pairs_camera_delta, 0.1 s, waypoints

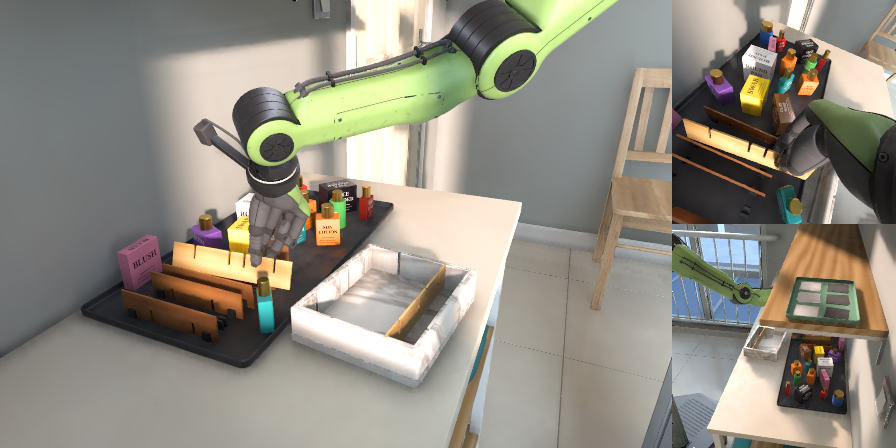R -108 46 704, -32 90 29, 41 -14 90, 0, tips 15 39 124, 24 52 126, 6 53 125, -10 42 56. Base. Camera 1189, -1 -91 -41

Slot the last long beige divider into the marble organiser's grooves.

position x=-1 y=-33 z=-16 rotation rx=+0.3 ry=+0.0 rz=+0.0 thumb thumb_x=+1 thumb_y=+11 thumb_z=-4 index index_x=-2 index_y=-6 index_z=-2 middle middle_x=+0 middle_y=-4 middle_z=-2 ring ring_x=+0 ring_y=+0 ring_z=+0 | base forward=+0 left=+0 turn_left=+0.0
